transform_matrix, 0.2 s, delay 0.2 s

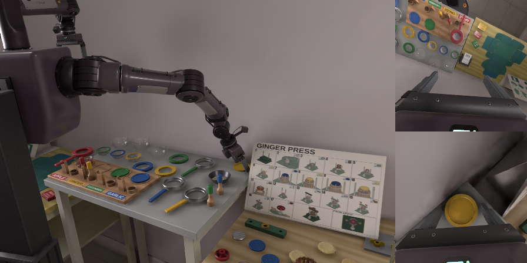R 522 -608 16, 25 -36 -90, -82 -57 0, 92. L 567 184 496, 0 0 -100, 0 100 0, 110. Base. Camera -748 -776 636, 91 26 -33, 25 -97 -7
right matrix: 0.517 -0.819 0.250 0.522 -0.735 -0.574 -0.360 -0.608 0.439 0.002 -0.899 0.016; gripper: 0.092
left matrix: -1.000 0.001 0.004 0.567 0.001 1.000 0.000 0.184 -0.004 0.000 -1.000 0.496; gripper: 0.110
base: 0.000 0.000 0.000

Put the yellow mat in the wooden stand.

right matrix: 0.517 -0.818 0.252 0.522 -0.734 -0.575 -0.361 -0.608 0.440 0.002 -0.898 0.016; gripper: 0.066
left matrix: -1.000 0.001 0.003 0.567 0.001 1.000 -0.001 0.184 -0.003 -0.001 -1.000 0.496
